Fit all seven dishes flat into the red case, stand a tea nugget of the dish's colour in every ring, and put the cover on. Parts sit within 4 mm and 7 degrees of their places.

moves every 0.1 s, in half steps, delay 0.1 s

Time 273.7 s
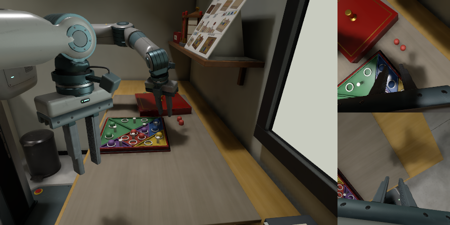C524 R455571335500600500445500417031e395507276 L500589451514594531590501457036e443507499

L598530573501494498500
L573532554
L545528534
hold
hold
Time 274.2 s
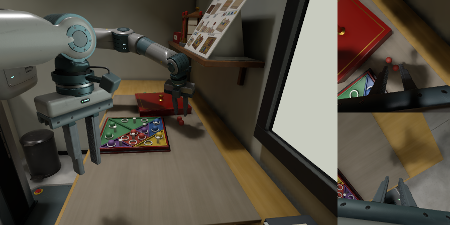C524 R455572335500600500445500417031e394507276 L517595463513594532592501460036e443513496

hold
hold
hold
L497510501
L498520499
L498534499500498500500
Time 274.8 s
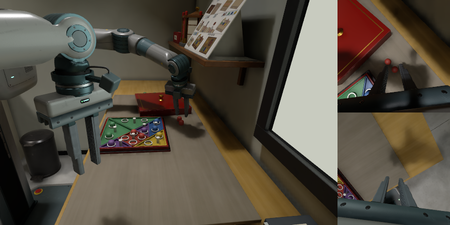C524 R455571335500600500445500417031e394507276 L518596463514594532592500460036e443514495

L498538499
L498538499
L497532501
L497522501
L497512501
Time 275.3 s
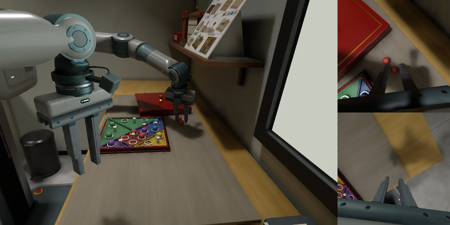C524 R455571335500600500445500417031e395507276 L518603463513594532592501461036e443519493

hold
hold
hold
L497498503498500499486
hold
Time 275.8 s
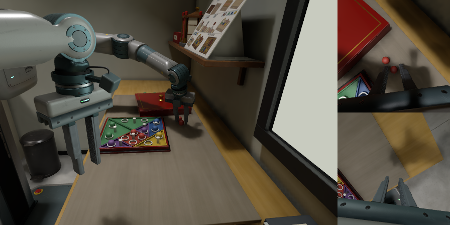C524 R455571335500600500445500417031e395507276 L518605463513594532592500461035e443520492

hold
L497498501
hold
hold
hold
hold
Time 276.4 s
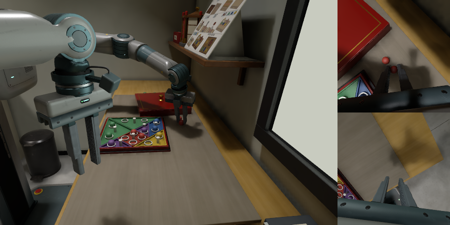C524 R455571335500600500445500417031e395507276 L518605463513594531592500461024e443520493

L494484500
L489466496500502500500
L470442483500508500500
L450424468500512500500
L419426445500520500500
L397438431500524500500
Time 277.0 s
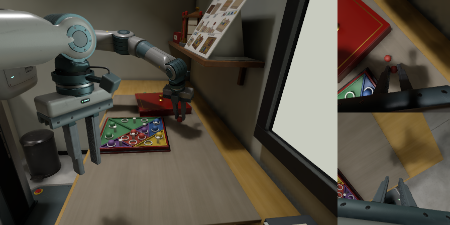C524 R455572335500600500445500417031e395507276 L515598460515594531591500458024e443515496

L378460419500530500500
L371478414500530500500
L366490410499532502500
L364498408499532502500
L365500406499534502500
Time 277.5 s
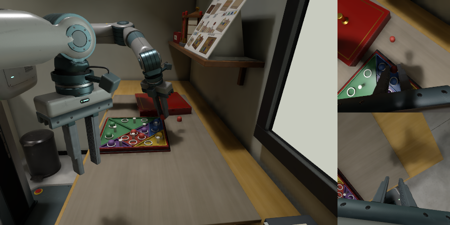C524 R455571335500600500445500417031e394507276 L493590445521594528581499441024e443506501

L364500408499532502500
L369500412501532503500
L378506419501530503500
L400522433499524502500
L424538449499518502500
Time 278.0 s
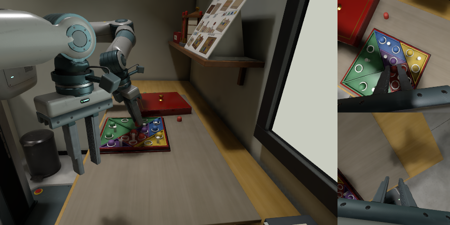C524 R455571335500600500445500417031e395507276 L467590426527594523566500425024e443504493

L451544469
L473538485500506500500
L487526494
hold
hold
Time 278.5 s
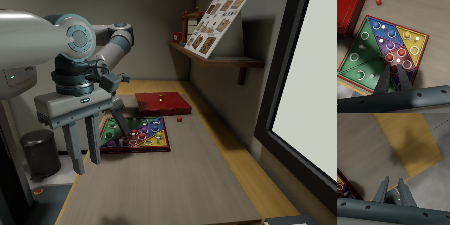C524 R455571335500600500445500417031e395507276 L458597419528594520560500420024e443509487

hold
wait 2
L499500502
L500502500499500502500
L500504500
L498504499
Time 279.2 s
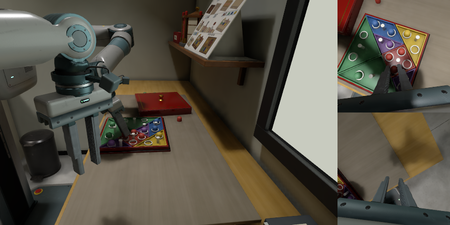C524 R455571335500600500445500417031e395507276 L458598419528594520559500419024e443509486

L497504501
L497506501
L497508501
L497510501
L497510501
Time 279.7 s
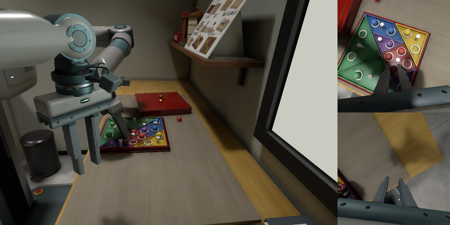C524 R455571335500600500445500417031e395507276 L458600419527594520559500420024e443510486

L497508501
hold
hold
L499500502
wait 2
L499500502498500499507
